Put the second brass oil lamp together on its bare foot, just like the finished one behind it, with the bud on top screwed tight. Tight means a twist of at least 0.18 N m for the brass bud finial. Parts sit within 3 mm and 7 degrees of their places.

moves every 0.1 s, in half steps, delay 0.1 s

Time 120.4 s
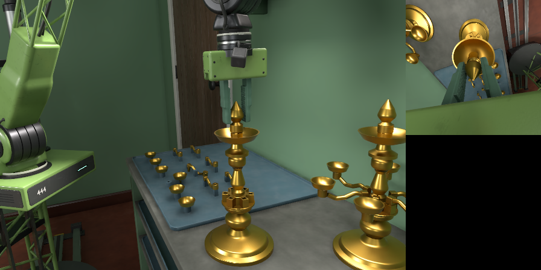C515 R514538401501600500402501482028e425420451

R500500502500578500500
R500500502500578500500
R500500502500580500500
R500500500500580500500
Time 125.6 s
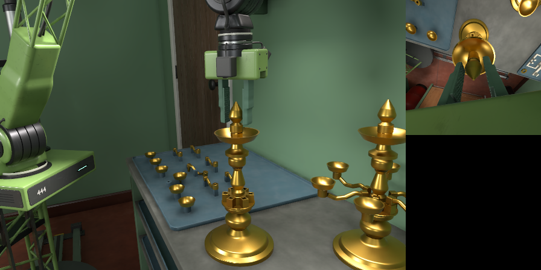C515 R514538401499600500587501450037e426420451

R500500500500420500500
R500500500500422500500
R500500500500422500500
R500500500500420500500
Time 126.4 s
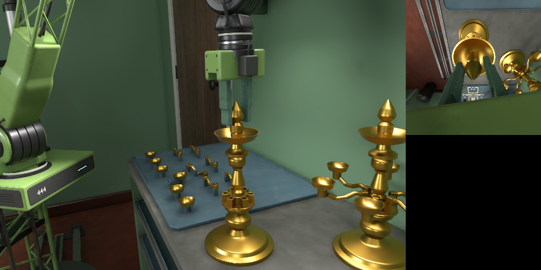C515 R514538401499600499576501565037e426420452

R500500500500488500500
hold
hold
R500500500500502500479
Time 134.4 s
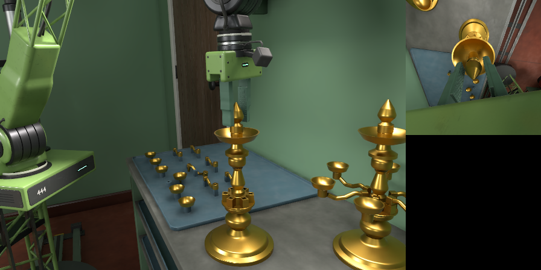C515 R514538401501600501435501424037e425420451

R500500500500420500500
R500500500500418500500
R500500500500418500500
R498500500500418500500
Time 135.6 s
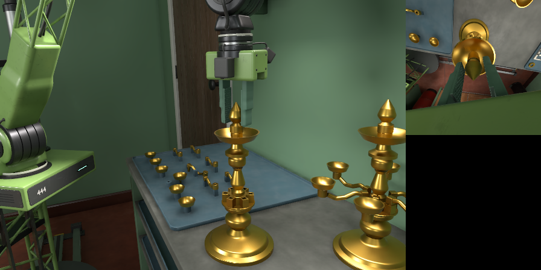C515 R514538401499600501574501433037e426421451

R500500500500500500479
hold
hold
hold
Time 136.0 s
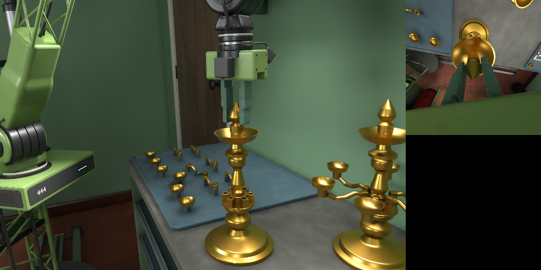C515 R514538401499600501574501433029e426421451

hold
hold
R500500500500516500500
R500500500500548500500
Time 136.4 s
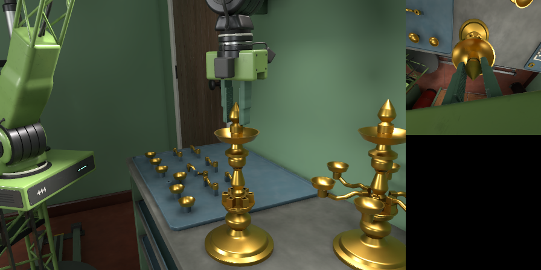C515 R514538401499600501574501433028e426421451

R500500500500574500500
R500500500500582500500
R500500500500582500500
R500500500500580500500
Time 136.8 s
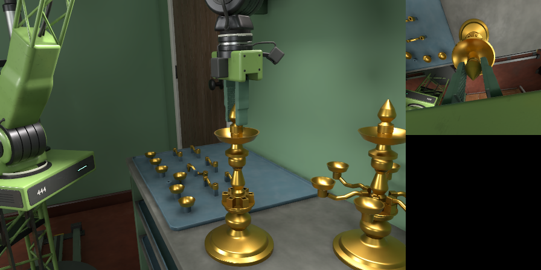C515 R514538401500600501535501406028e426421451

R500500500500580500500
R500500500500582500500
R500500500500582500500
R500500500500582500500
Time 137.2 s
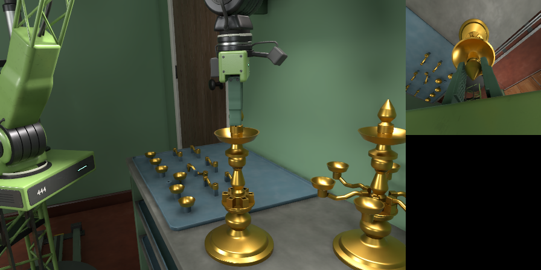C515 R514538401500600501474501403028e425420451

R500500500500582500500
R500500500500582500500
R500500500500578500500
R500500500500550500500
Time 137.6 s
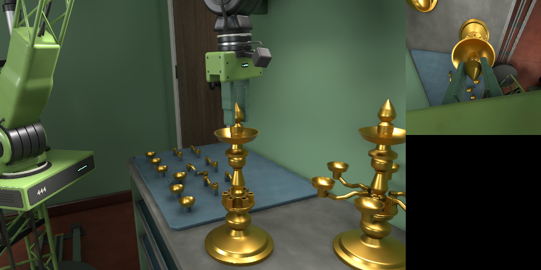C515 R514538401501600501423501436028e425420451

R500500500500520500500
hold
hold
R500500500500536500500
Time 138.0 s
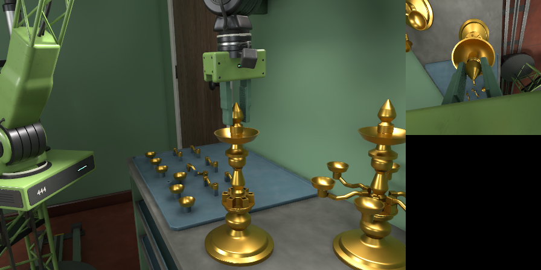C515 R514538401501600501411501455028e425420451

R500500500500570500500
R500500500500562500500
R500500500500530500500
R500500500500510500500
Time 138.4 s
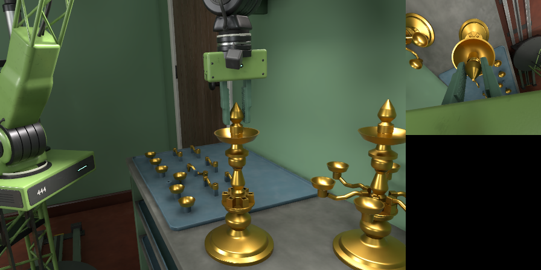C515 R514538401501600500401501488028e425420451

hold
hold
R500500500500504500515
hold
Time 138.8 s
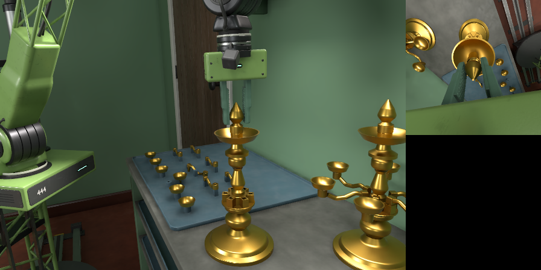C515 R514538401501600500400501491028e425420451

hold
hold
hold
hold
R500492500
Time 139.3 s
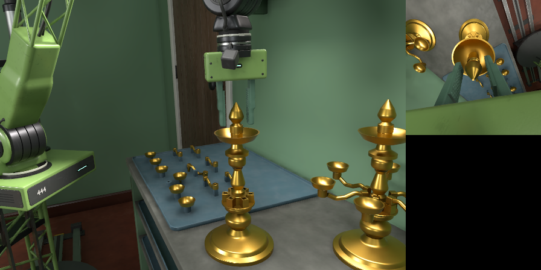C515 R514538401501600500400501493043e425420451

R500480500
R499464504500496500486
R500448508500492500500
R497454521498482500500
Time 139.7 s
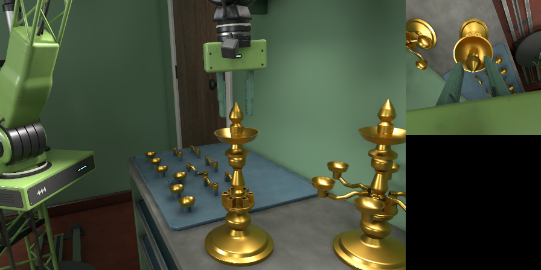C515 R514532401501600500400501491035e424419452

R493478539498468500500
R490506560496452499500
R486524578495436497500
R486534592495426497500
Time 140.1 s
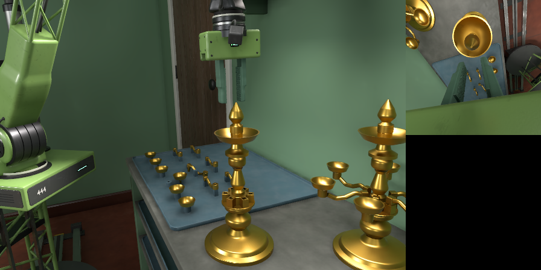C515 R512529411502600498407501462029e420415458

R486540594495422497500
R487544596497422497500
R485544596497422497500
R485548596499424494500
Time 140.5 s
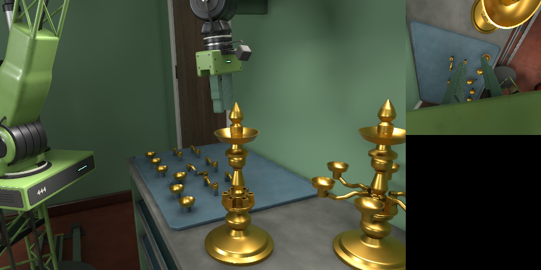C515 R509538432506600497444501417029e417411468

R487550596499424494500
R487550596499424494500
R487550596501424496500
R484550595503424495500
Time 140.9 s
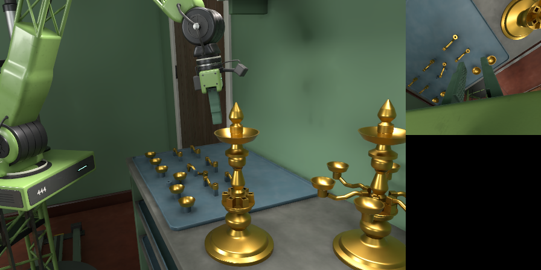C515 R507550454511599500499500400029e416409477

R484548595503426495500
R486548592503428495500
R485546590503430495500
R485548588505430495500
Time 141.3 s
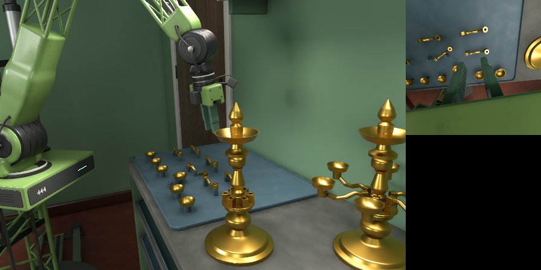C515 R503560474512599508553501415029e420410483

R485548588505430497500
R485548588505432497500
R481550589505432497500
R481552589506430499500
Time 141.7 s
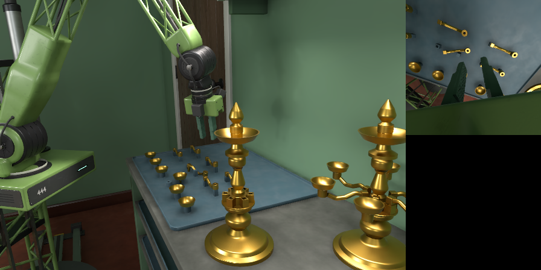C515 R500571494509598517588500453029e427414489

R481556589506428499500
R481556589506430499500
R483552580506436501500
R484550570506444501500
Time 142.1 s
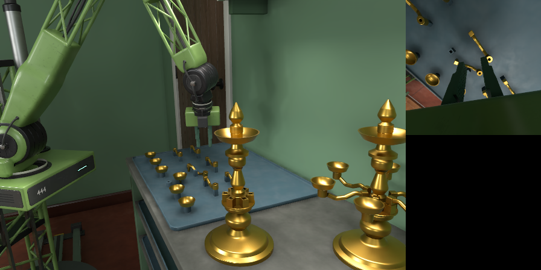C515 R495583513499597523600500504029e438420498

R487540555504456501500
R490532542504466501500
R493522529502476500500
R496514517502486500500
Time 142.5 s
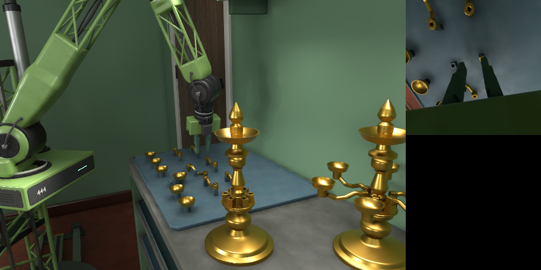C515 R493592524491597524594500535029e446426505

R498504509502492500500
R500502502
hold
hold
B500500501
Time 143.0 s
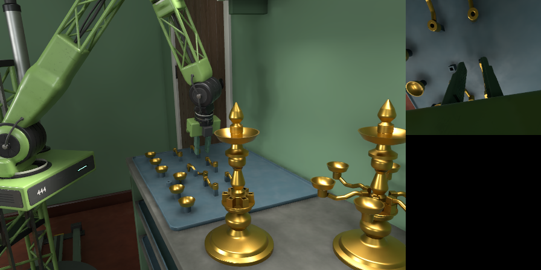C515 R493593526490597524592500540029e448428507

B500500510
B500500526
B500500540
B500500543
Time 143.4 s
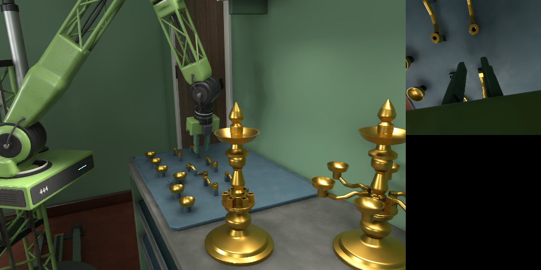C515 R491593534489597524589500545029e448428511

B500500534
B500500516
hold
hold
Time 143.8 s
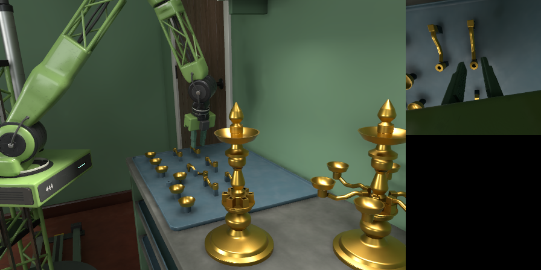C515 R488593548487597522585500552029e447428523

hold
hold
R500512500
R500522498
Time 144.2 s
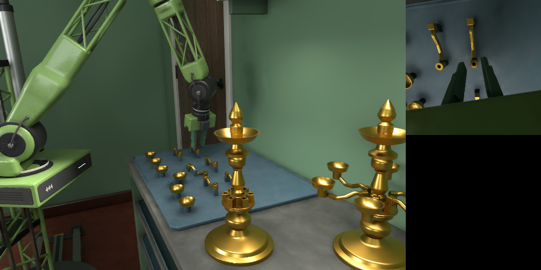C515 R488593547487597523586500552029e447428523

R500530498
R500528500
R502522501
R500512500
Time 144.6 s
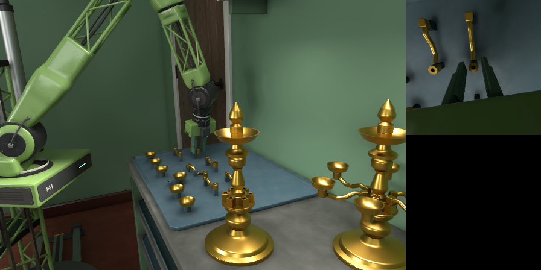C515 R488599547487597523586500552029e451431524

hold
R500502500
R500502500500500500477
hold
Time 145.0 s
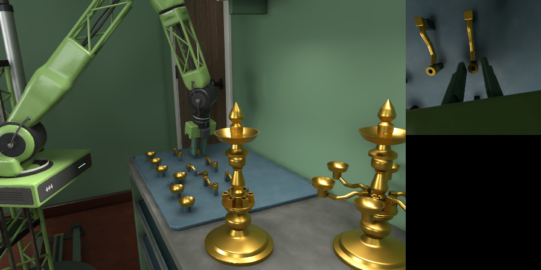C515 R488600547487597523586500552029e452433524

hold
hold
hold
hold
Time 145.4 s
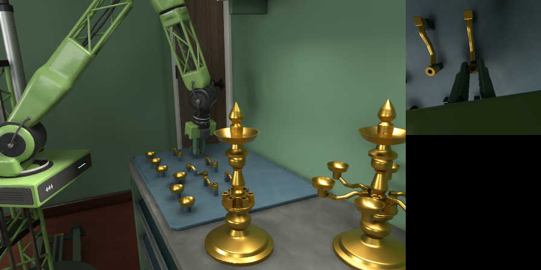C515 R488600547487597522586500552017e453433524

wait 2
R500486500
R500470500
R499452496
R504444491500502500500
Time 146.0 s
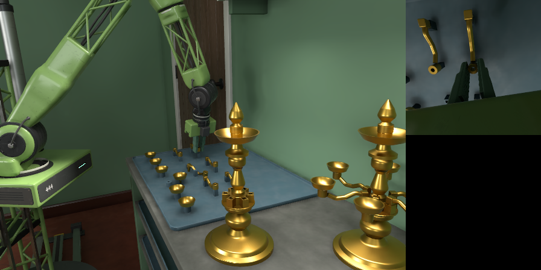C515 R488597547487597522586500552017e450431524

R508454473500504500500
R515472453500508500500
R522480429500514502500
R526480411500518502500
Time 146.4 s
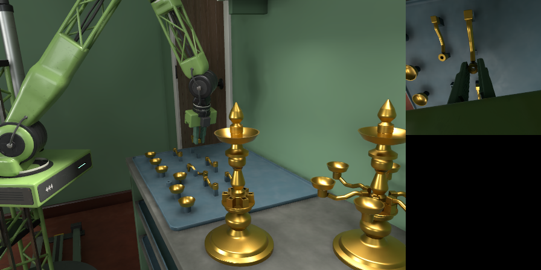C515 R490588541488597523587499549017e444425518

R529480400500518500500
R530478398500518500500
R532478395500520500500
R532480397500520500500
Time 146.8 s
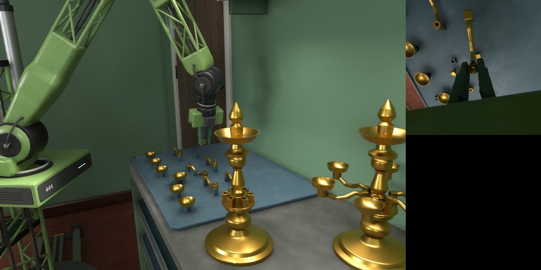C515 R496583520490596525593500536017e443423503

R531480400500518500500
R528480405500516498500
R523484418500516500500
R519486436498512500500
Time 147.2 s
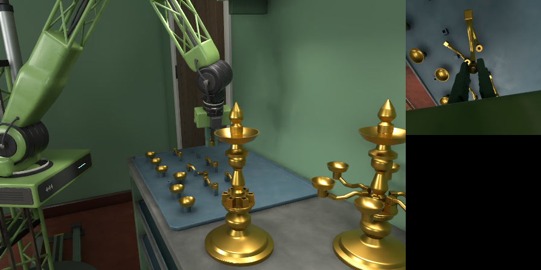C515 R503579498494596526597499523017e441423489

R514492457498508500500
R508494475
R503498489500502500500
hold
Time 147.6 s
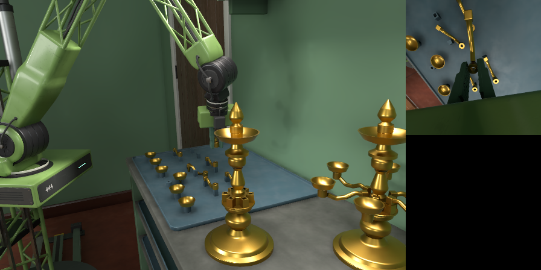C515 R506577488496596526599500516017e441423484

hold
hold
B500500495
B500500482
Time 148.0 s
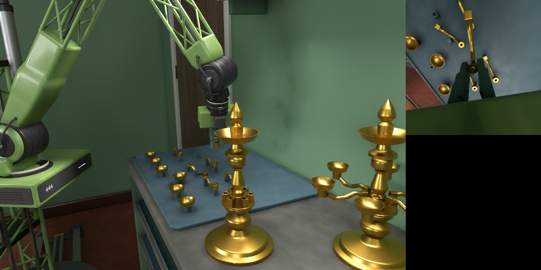C515 R506577487496596526599500516017e440423483

B500500464
B500500449
B500500441
B500500440
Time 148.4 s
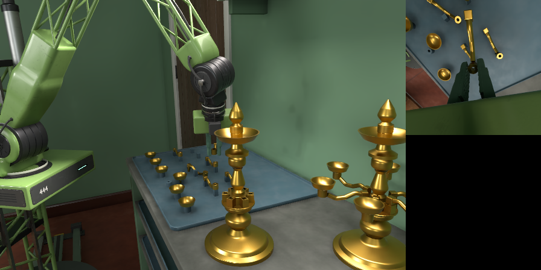C515 R503577466499596527600500504017e438423472

B500500447
B500500460
B500500478
hold
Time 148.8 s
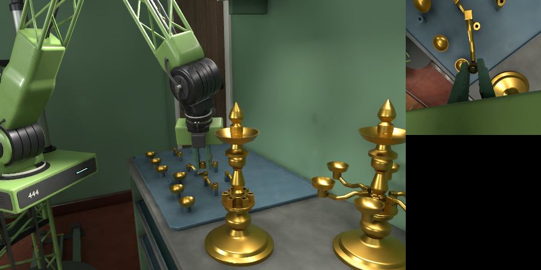C515 R495577441503596527599500489017e432423455

hold
hold
hold
hold
R492494492500502500500
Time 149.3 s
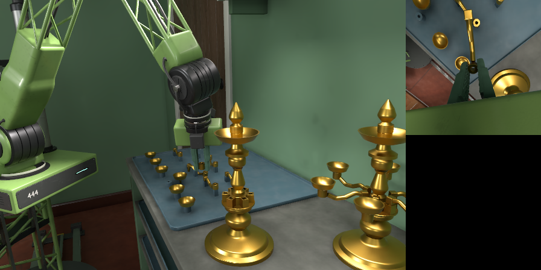C515 R495577441503596526599500489017e431423454

R483488480500504500500
R472476460500506500500
R463468441500510500500
R464464420500514500500
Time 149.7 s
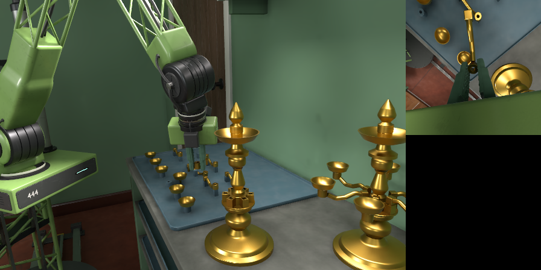C515 R492574436504596526599500486017e427421452

R475466407500516500500
R487474398500518500500
R495476396500518500500
R501480395500520500500
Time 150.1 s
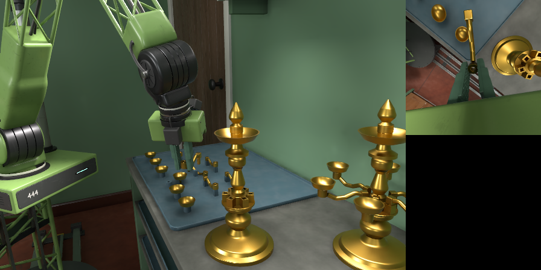C515 R486567419507596526597500476017e419419444

R507482393500520500500
R515486395500518500500
R527494401500516500500
R538504419500514500500
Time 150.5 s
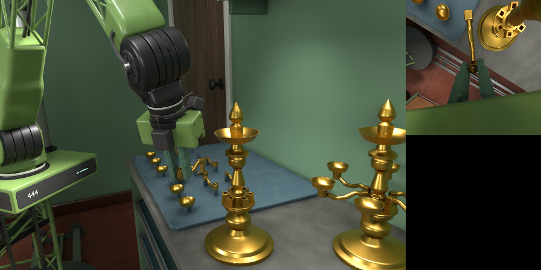C515 R487563393511596525592500461017e417423432

R543512440500512498500
R540524472498508499500
R534534496
R525532510500502500500
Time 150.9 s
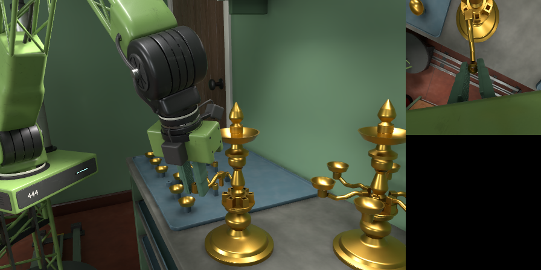C515 R495564380513596524588500453017e422430424

R515520509
R506508507
hold
hold
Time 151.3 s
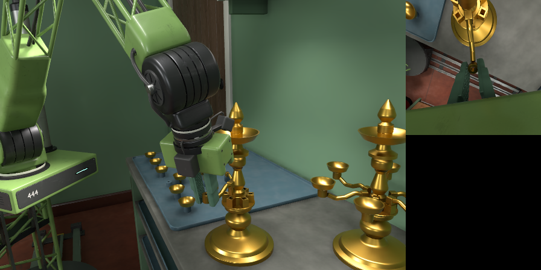C515 R499570381513596524588500452017e426433423

hold
R500506498
R500510498498500499500
R500516498
R498520500
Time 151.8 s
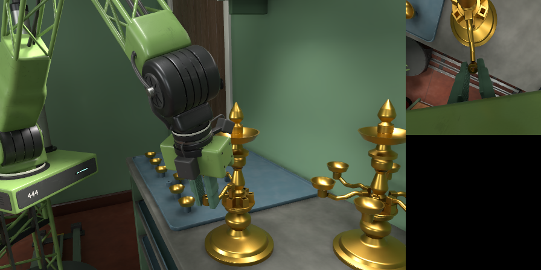C515 R499572381513596523588499452017e426433423

R500522500
R500516500
R500508500
hold
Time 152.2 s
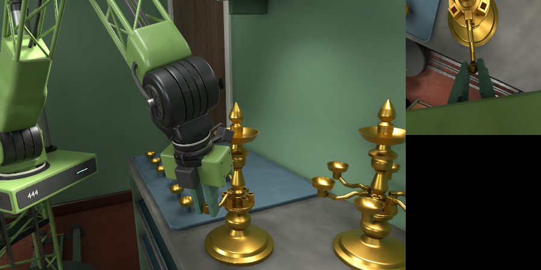C515 R499576381513596523588499452017e428435422

hold
R500500500498500500515
hold
hold
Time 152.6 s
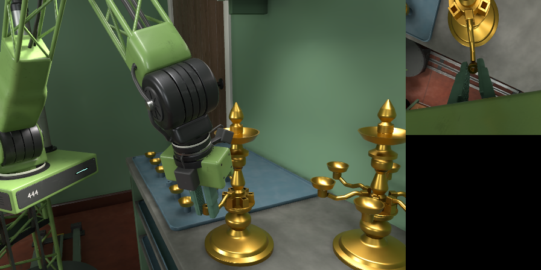C515 R499576381514596523588499452017e428435422

hold
R500498500
R499488496
R497476495
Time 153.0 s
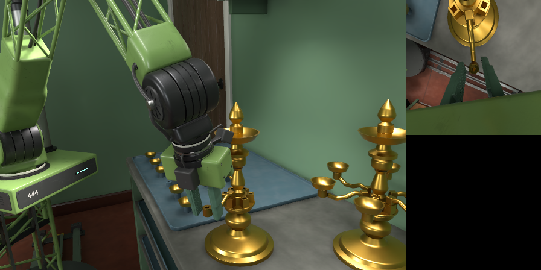C515 R499576381514597522588499452032e428435422

R494466493
R489464499500498502497
R478474520502494501497
R466486545500492500500
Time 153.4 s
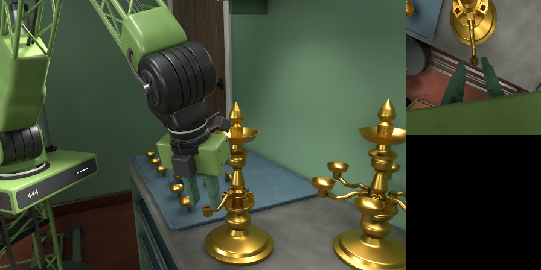C515 R498569380513597523588499453029e424432423

R456496571500488500500
R452502588500482500500
R456508595500480500500
R461508600500482502500
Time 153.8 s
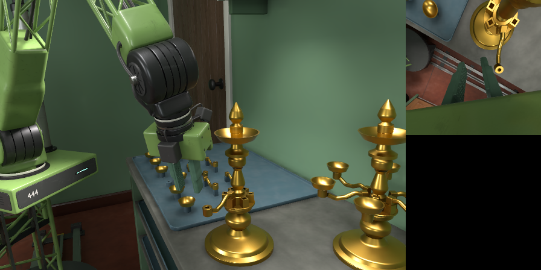C515 R489568394511597524592499462029e420425432

R469512600500482502500
R473516601500480500500
R476518603500480500500
R478520602502482501500
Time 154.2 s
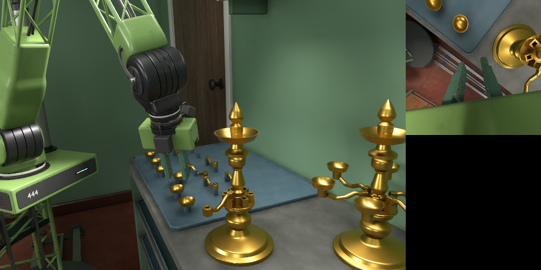C515 R482571417508597525597499475029e418419443

R480520602502482501500
R480520602500482502500
R480520604500480500500
R480520604500480500500
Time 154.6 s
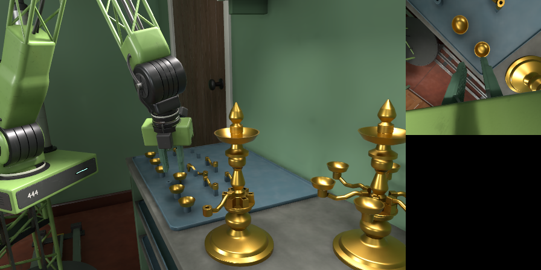C515 R477575439503597526599500489029e420417453

R482520603500482500500
R484522603502482501500
R486524600502482501500
R490524601500482500500
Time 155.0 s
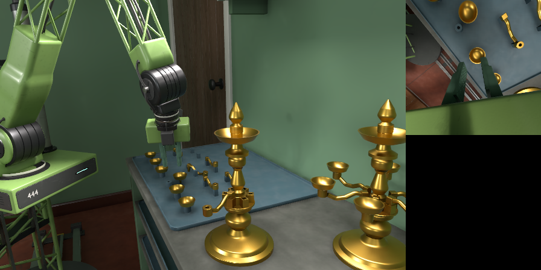C515 R473580462499597526600500503029e424416465

R494526602500482500500
R500528601500482500500
R507530597502482500500
R512530590502484500500
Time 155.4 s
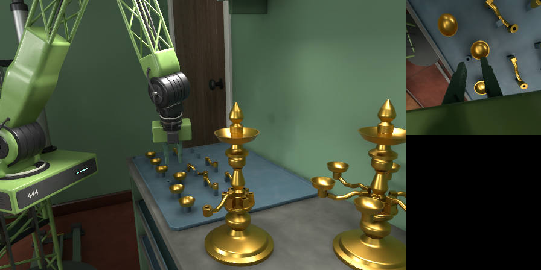C515 R472586484496597525599500517029e431418478

R512528575500486500500
R512522559500490500500
R510514539502494500500
R508510523
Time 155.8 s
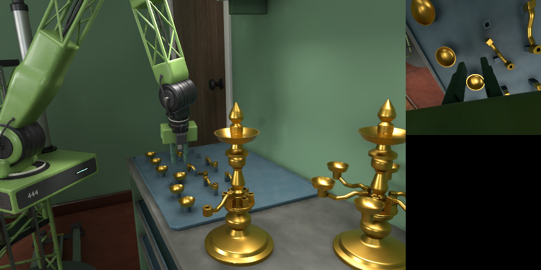C515 R474592501493597524596500528029e439422489

R502504510500498500500
hold
hold
R502500500
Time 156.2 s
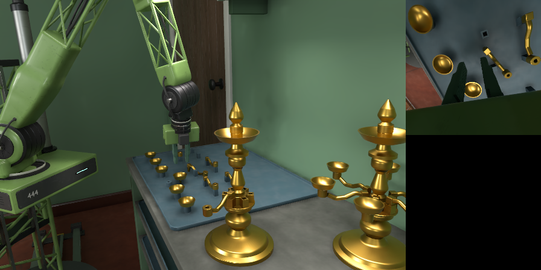C515 R475593504493597524596500529029e441423491

B500500501
B500500511
B500500528
B500500545
